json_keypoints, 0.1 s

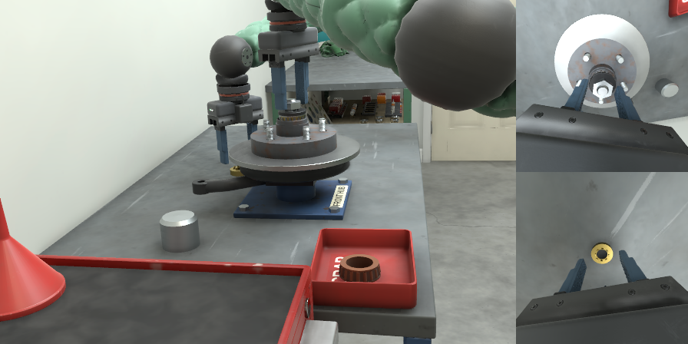R 744 -311 42, 0 0 -100, -90 -44 0, 61. L 657 -101 188, 0 0 -100, 74 67 0, 49. Camera 827 935 373, -9 -95 -29, -99 12 -7
{"right": {"points": [743.3, -310.8, 162.1, 779.9, -292.8, 42.2, 707.3, -328.5, 41.9]}, "left": {"points": [656.6, -101.0, 308.3, 682.6, -78.0, 188.3, 631.1, -124.2, 188.3]}}

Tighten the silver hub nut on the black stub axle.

{"right": {"points": [744.1, -310.9, 161.4, 780.5, -292.9, 41.5, 707.9, -328.5, 41.3]}, "left": {"points": [657.9, -100.7, 307.7, 679.0, -73.2, 187.7, 637.0, -128.1, 187.6]}}
